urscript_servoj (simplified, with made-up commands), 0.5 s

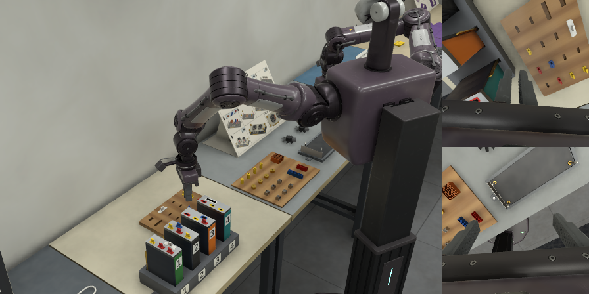R joints 112 36 -115 104 -74 14 156, 476 -158 238, 0 0 -100, 0 -100 0, 110. L joints 18 119 -60 114 -44 12 2, 250 540 155, 0 -1 -100, 99 -13 0, 10. Torso joints 846. Base. Camera -1051 1032 1221, 77 -36 -53, -42 -91 0
right: servoj([1.9463, 0.6285, -2.0089, 1.8111, -1.2950, 0.2419, 2.7204])
right: rq_move(0)
left: servoj([0.3067, 2.0808, -1.0402, 1.9815, -0.7703, 0.2075, 0.0264])
left: rq_move(232)
set_torso([0.846])
set_base([0.000, 0.000, 0.0000])

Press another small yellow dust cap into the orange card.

right: servoj([1.9465, 0.6308, -2.0091, 1.8135, -1.2948, 0.2413, 2.7206])
left: servoj([0.2747, 1.7500, -1.0095, 1.7583, -0.8274, 0.0455, 0.5145])
set_base([0.000, 0.000, -0.0002])
